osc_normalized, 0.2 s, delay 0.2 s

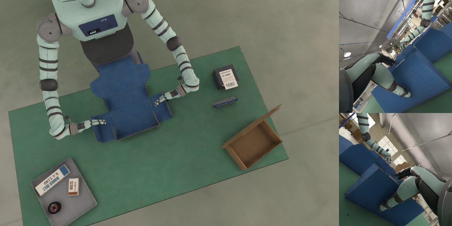R 566 -203 64, 10 61 -78, 13 77 62, 81, tips 14 -9 104, 18 89 104, 3 89 106. L 574 175 64, 8 -61 -79, -11 78 -62, 81, tips 13 8 104, 18 -89 104, 3 -90 105. Base. Camera 932 77 1259, -23 9 -97, 37 93 0

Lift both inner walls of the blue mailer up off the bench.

[-0.005, 0.004, -0.044, 0.012, -0.003, 0.001, -1.00, 0.000, 0.000, 0.000, 0.000, 0.000, 0.000, 0.000, 0.000, 0.000, 0.002, -0.009, -0.037, -0.025, 0.000, -0.002, -1.00, 0.000, -0.007, 0.004, 0.000, 0.000, 0.000, 0.000, 0.000, 0.000, 0.000, 0.000, 0.000]
